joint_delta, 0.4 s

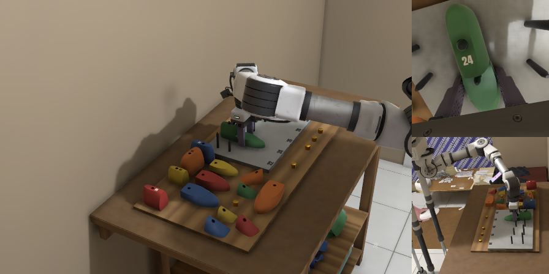R joints -21 102 109 90 77 71 -61, 759 -202 39, 0 0 -100, -7 -100 0, 46. Torso joints 631. Base. Camera 199 1065 928, 41 -74 -54, -89 -46 -4

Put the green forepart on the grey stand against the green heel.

R501499501499501500500511 B500500500
